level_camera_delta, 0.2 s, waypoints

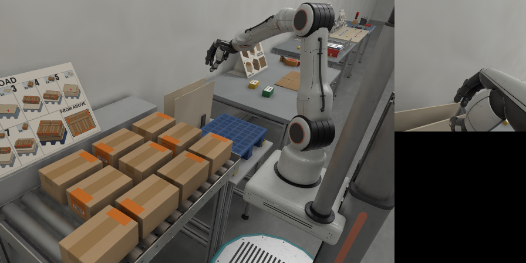R 116 478 1505, -31 92 25, -23 -32 92, 34, tips 22 39 176, 34 94 178, 9 94 178, -14 57 94, -30 56 85. Base. Camera 816, 5 51 86, 100 -9 0

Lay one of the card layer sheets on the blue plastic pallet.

R459542502491456475501t500500500i500500500m500500500r500500500l500500500 B500500499
